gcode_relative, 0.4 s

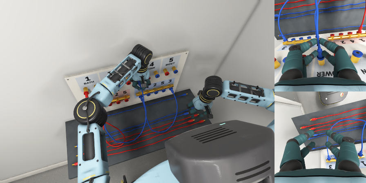R 332 -266 242, 0 0 -100, 20 98 0, 28, tips 19 -22 131, 19 22 131, -19 22 131, -19 -22 131. L 533 -22 311, 6 0 -100, 12 99 0, 3, tips 19 4 131, 19 -15 130, -19 -12 130, -19 11 130. Base. Camera 53 144 970, 55 -18 -82, -29 -96 1

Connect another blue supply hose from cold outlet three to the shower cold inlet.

T1 G91 G1 X3.0 Y0.0 Z-0.9 A0.0 B0.2 C0.0 S28.1
T2 G91 G1 X-5.5 Y-0.9 Z1.3 A0.0 B0.2 C0.0 S0.0
M100 (base) 0.7 -0.1 0.0
